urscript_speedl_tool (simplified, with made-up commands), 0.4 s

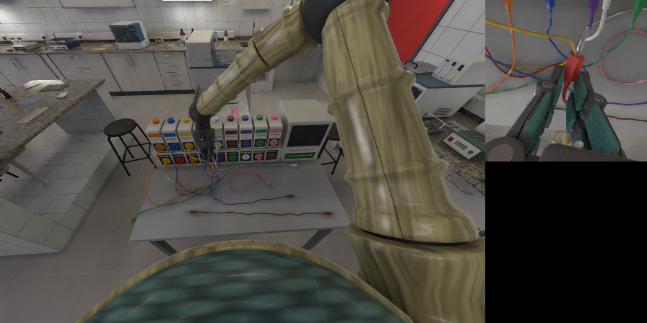R -170 564 559, -3 100 -1, 98 3 -17, 15. Camera 776, 0 74 67, 100 0 0

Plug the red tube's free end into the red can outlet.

speedl(in_tool([0.051, -0.105, 0.062, -0.09, -0.01, -0.55]), a=5)
rq_move(255)
